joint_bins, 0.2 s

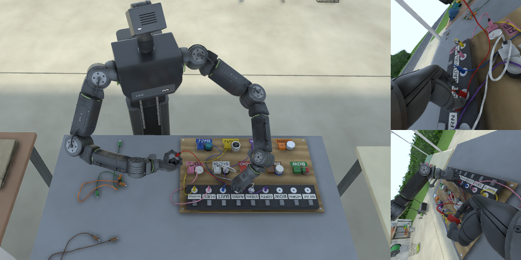R joints 32 33 -49 106 99 -58 56, 385 37 208, -65 75 -7, 65 51 -56, 3, tips 15 26 90, 16 48 92, 6 37 56, -8 35 50, -18 34 45. L joints 51 49 -65 69 107 -60 -78, 544 268 66, 5 -2 -100, -19 98 -3, 15, tips 13 -20 104, 13 -59 105, 5 -36 63, -8 -34 55, -17 -32 49. Torso joints 812. Base. Camera 1162 -169 1436, -57 21 -79, 31 95 3

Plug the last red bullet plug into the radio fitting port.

128 128 128 128 128 128 128 0 128 128 128 128 128 128 128 128 128 128 128 128 128 128 128 137 139 125 151 127 127 148 47 128 128 128 128 128 128 128 128 128 128 128 128 128 128 129 128 128 128 128
